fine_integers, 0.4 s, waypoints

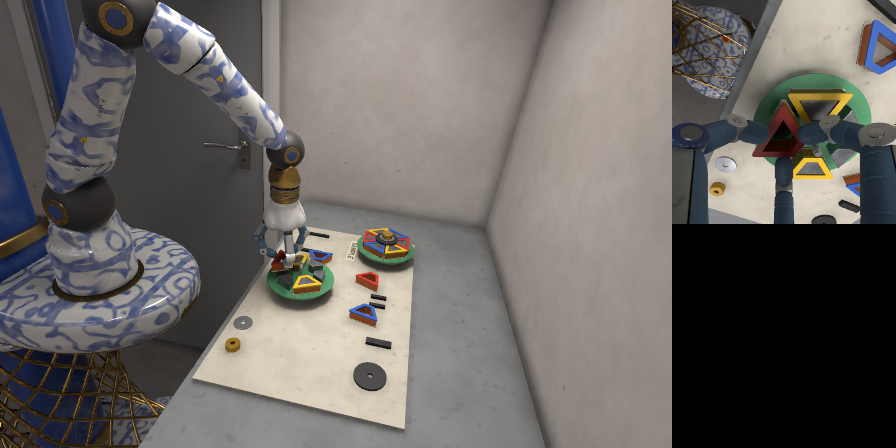R 391 163 80, 0 0 -100, 100 1 0, 32, tips 0 -24 133, 20 11 132, -21 12 133. Base. Camera 624 -524 561, -15 87 -47, 97 21 8
39131,16280,7959,22061,22356,30,3156,0,-2419,13258,2025,1114,13236,-2081,1203,13290,0,0,0

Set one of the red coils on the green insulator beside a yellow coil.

39132,16291,7748,22129,22231,-86,1711,0,-916,12255,125,17,11835,19,7,11687,-11,-20,0
